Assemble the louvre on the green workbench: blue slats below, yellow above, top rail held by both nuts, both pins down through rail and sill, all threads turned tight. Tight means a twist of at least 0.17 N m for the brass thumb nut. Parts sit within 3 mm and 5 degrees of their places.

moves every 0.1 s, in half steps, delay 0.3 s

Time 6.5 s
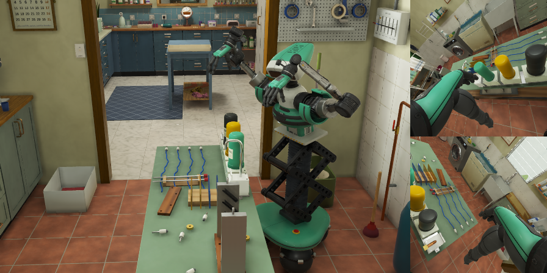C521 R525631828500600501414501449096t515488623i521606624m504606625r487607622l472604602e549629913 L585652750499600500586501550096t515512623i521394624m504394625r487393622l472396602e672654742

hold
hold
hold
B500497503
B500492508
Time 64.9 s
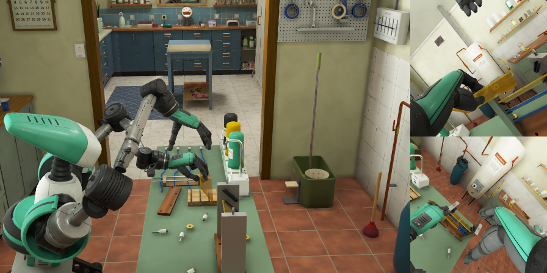C521 R488631566499600499597501523096t515488623i521606624m504606625r487607622l472604602e439628492 L498673589569572502428569498001t515461624i524446626m506445625r490457556l478458551e414641666

L500480443501500484500e524492448
L499488471
L498494491
L498498501499500498500
hold
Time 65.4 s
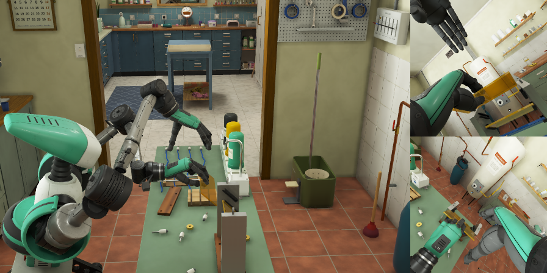C521 R488631566499600499597501522096t515488623i521606624m504606625r487607622l472604602e439629492 L499667571580560503440580499001t515461624i524446626m506445625r490457556l478458551e422638650

hold
L503502500500500503500
L504504499499500506500
L508510501498498507500
L513514501499498506500
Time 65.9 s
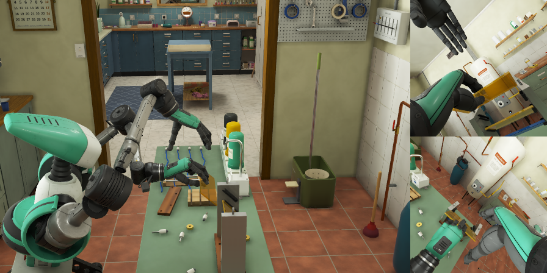C521 R488631566499600499597501523096t515488623i521606624m504606625r487607622l472604602e439629492 L499667571580560502440580498001t515461624i524446626m506445625r490457556l478458551e423639650

L523522501
L528526501
L528528501e512514493
L523522501e510510493
L513514501e506508495
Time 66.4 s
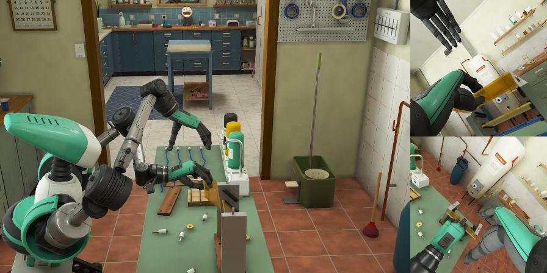C521 R488631566499600499597501522096t515488623i521606624m504606625r487607622l472604602e439629492 L504672572577564503437577497001t515461624i524446626m506445625r490457556l478458551e425641649

Le502502499
hold
hold
L504504499
L510510500
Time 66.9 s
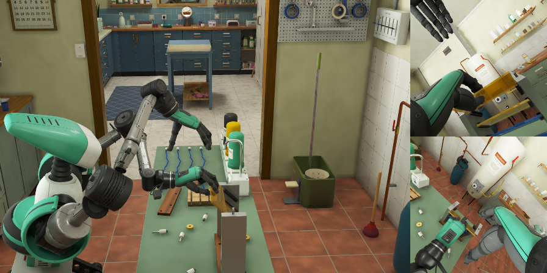C521 R488631566499600499597501523096t515488623i521606624m504606625r487607622l472604602e439629492 L507675572577563503437577497001t515461624i524446626m506445625r490457556l478458551e426643648

L514516499
L517518500
L523522501
L528526501499500498500
L530530500t503484494i498509496e513518491
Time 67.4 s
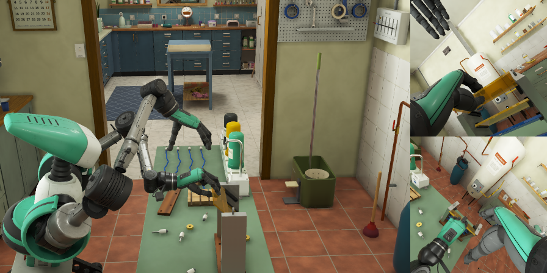C521 R488631566499600499597501523096t515488623i521606624m504606625r487607622l472604602e439629492 L510679572577564503437577497001t515461624i524446626m506445625r490457556l478458551e428645647

L530530500e512516489
L528528501e510514490
L523524501
L513512501
hold
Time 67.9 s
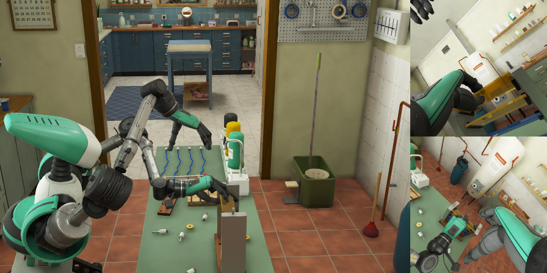C521 R488631566499600499597501522096t515488623i521606624m504606625r487607622l472604602e439629492 L518686572577563502437577497001t515461624i524446625m506445625r490457556l478458551e431650645

hold
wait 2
L500498500500502500500t502488496i498507498m499507497
L500498500503502500500t501496499i499502499m500502499
Lt500501500i500499500m500499500
L498498501500498500500t500501500
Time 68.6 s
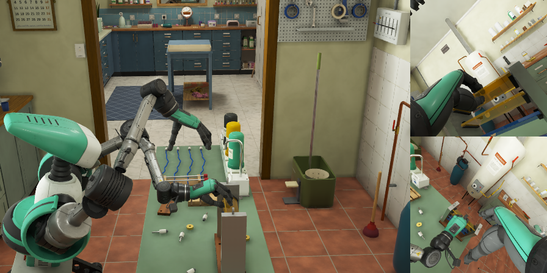C521 R488631566499600499597501523096t515488623i521606624m504606625r487607622l472604602e439629492 L520688572577563502437577497001t515461624i524446625m506445625r490457556l478458551e432651644

L498500501497498500500t500501500i500498500m500498500
L497498500t500501500i500497500m500497500
L484486499t500505499i500493500m500494500r500501501l500501501
L467474499t500511500i500489500m500489500r500501504l500500503
L451464501t500515500i500485500m500485500l501502505e482474516
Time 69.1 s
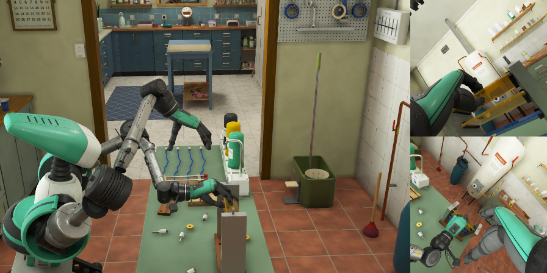C521 R488631566499600499597501523096t515488623i521606624m504606625r487607622l472604602e439629492 L520688572577563502437577497005t515464625i524444625m506444625r490457556l478458551e432651644

L444464509501502504500t500518500i500483500m500483500r500501507l500501503e473466525
L443484537501504512500t500518500i500482500m500482500l501503504e464474552
L444512569501504519500t500517500i500483500m500483500r500501505l501501504e455490580
L446534589502504526500r500500502l501501503e446500592
L450540594503506528500r500500502e437506593
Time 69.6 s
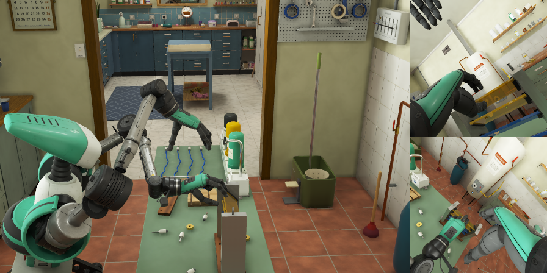C521 R488631566499600499597501523096t515488623i521606624m504606625r487607622l472604602e439629492 L510681573577564502436577497041t515481624i524425626m506425625r490459562l478460556e426645651

L452542593503506528500l500500501e430510591
L452540593502506526500e424516586
L452540593500506527500e417518579
L452540593501506529500
L452542593503506528500
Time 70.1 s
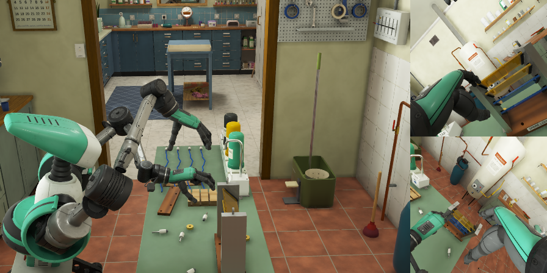C521 R488631566499600499597501523096t515488623i521606624m504606625r487607622l472604602e439628492 L495691598560580500420560503070t515496625i524411626m506411625r490460566l478461559e410647674

L452540593503504528500
L452540593503504528500e407536549
L450540591502506526500e406548542
L450542591502506526500e410564536
L450542591503506528500e419572528
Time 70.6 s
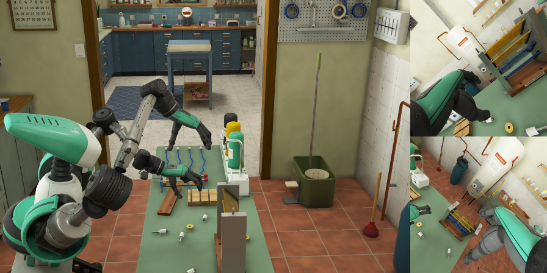C521 R488631566499600499597501523096t515488623i521606624m504606625r487607622l472604602e439629492 L483701619541591499409541507070t515496625i524411626m506411625r490460566l478461560e387655691

L452542593503506528500e424572519
L453542592503506528500
L452544593503506528500
L454544589502508526500
L461560571501506522500
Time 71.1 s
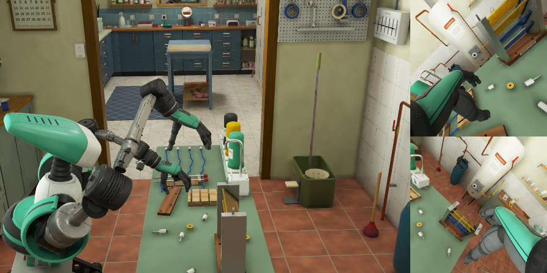C521 R488631566499600499597501523096t515488623i521606624m504606625r487607622l472604602e439629492 L468713645517598498402517513070t515496625i524411626m506411625r490460566l478461560e366673697

L471574551502504516500
L486572528503502510500
L496556511
L500530500
hold
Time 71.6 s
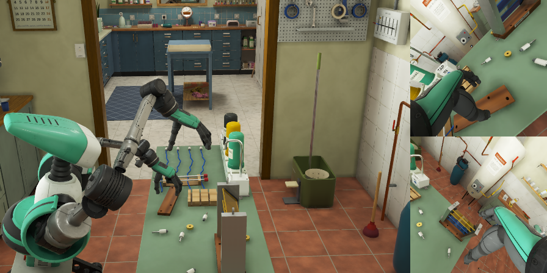C521 R488631566499600499597501523096t515488623i521606624m504606625r487607622l472604602e439629492 L459727661501600499401502517070t515496625i524411626m506411625r490460566l478461560e356680696

L499500498
hold
hold
Rr500499500
Ri501500500m501500500r500480501l501492504
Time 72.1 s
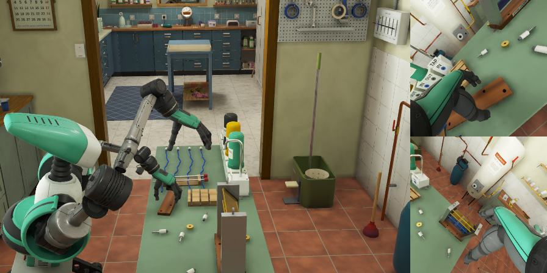C521 R488631566499600499597501523096t515488623i521606624m504606625r487607622l472604602e439629492 L459733661500600500401500517070t515496625i524411626m506411625r490460566l478461560e356680696

Ri502500500m502500500r501448487l503463506
Rr502437457l507439486
Ri502500500r502456447l506445457
Rr502484459l505472452
Rr501498486l501496471
Rr500500498l500501491
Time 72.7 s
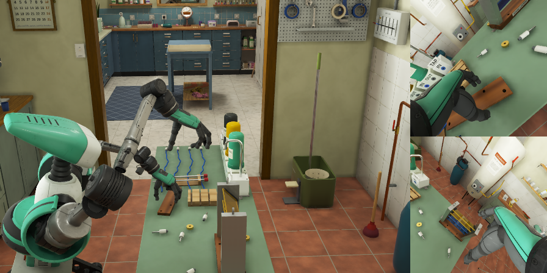C521 R488631566499600499597501523096t515488623i523605624m506606625r489541585l478543590e439629492 L459733661500600500401500517070t515496625i524411626m506411625r490460566l478461560e356680696

Rr500500498l500501498
R500500503501500502500r500500498l500500498
R499502508504498502500r500500498l500500499
R496506518511494504500r500500498
R493510528518490507500
R489510536524490512500r500501499
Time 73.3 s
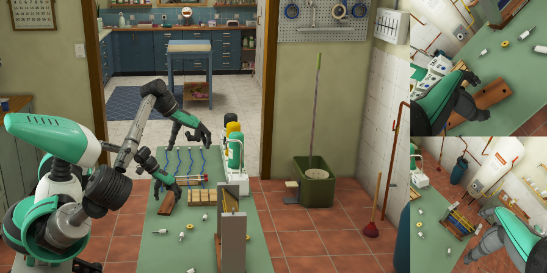C521 R488631567499600500597501523096t515488623i524605624m506606625r490539568l479539560e440629492 L459733661500600500401500517070t515496625i524411626m506411625r490460566l478461560e356680696

R483510545531488515500e508514491
R479508553536486518500e508516487
R473502557542484524500e512522486
R466494562550484528500e517526485
R460486564556486536500e517532483
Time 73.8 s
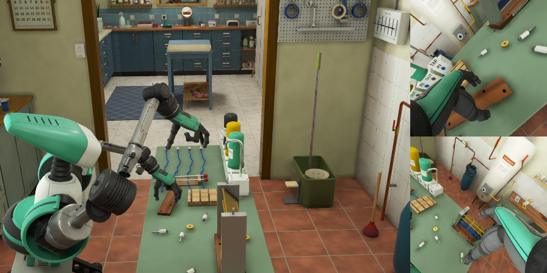C521 R484634578487597522594505533096t515488623i524605624m506606625r490540566l479539560e442632490 L459733661500600500401500517070t515496625i524411626m506411625r490460566l478461560e356681696

R457472559562488541500e517534480
R456456555566490549500e516538478
R459438542570492555500e515540477
R467422529575494564500e515544477
R481408511576496573500e513548473
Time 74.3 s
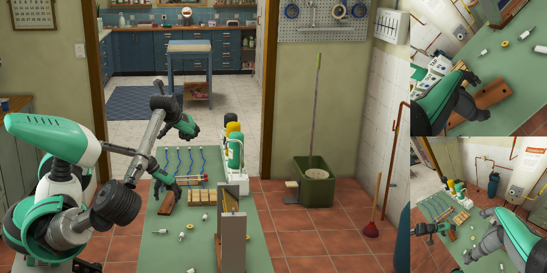C521 R474629593459572556587513547096t515488623i524605624m506606625r490540566l479539560e446640486 L459733661500600500401500517070t515496625i524411626m506411625r490460566l478461560e356680696

R500398493578498579500e513552473
R525394469577502587500e509550471
R552398449577504595500e505552469
R581412428576506603500e501554467
R597440426569504611500e500548473
